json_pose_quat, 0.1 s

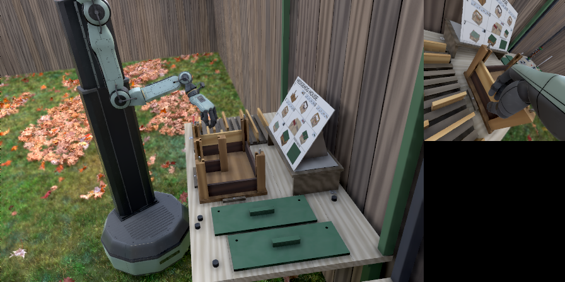R 337 355 149, 6 0 -100, 99 8 6, 14, tips 19 40 149, 30 73 150, 8 73 150, -13 49 80. Base. Camera 1602 -486 897, -72 48 -49, 60 80 -9
{"arm": {"position": [0.337, 0.355, 0.149], "rotation": [0.023, 0.677, 0.735, 0.022], "gripper": 0.014, "thumb": [0.019, 0.040, 0.149], "index": [0.030, 0.073, 0.150], "middle": [0.008, 0.073, 0.150], "ring": [-0.013, 0.049, 0.080]}, "base": [0.000, 0.000, 0.000]}

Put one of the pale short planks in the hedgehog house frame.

{"arm": {"position": [0.315, 0.351, 0.139], "rotation": [0.022, 0.614, 0.789, 0.023], "thumb": [0.018, 0.040, 0.149], "ring": [-0.013, 0.049, 0.079]}}
